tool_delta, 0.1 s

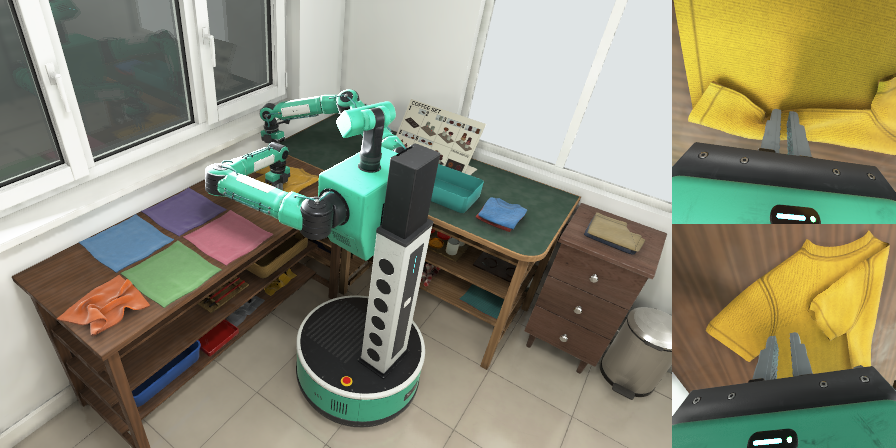R -227 1109 2021, 14 98 -11, 78 -18 -59, 16. L -195 1176 1792, 0 100 0, 60 0 80, 9. Base. Camera 1963, 3 60 80, 100 -5 0

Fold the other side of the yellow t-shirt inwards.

R500500500 L501474505499499500503 B500500500
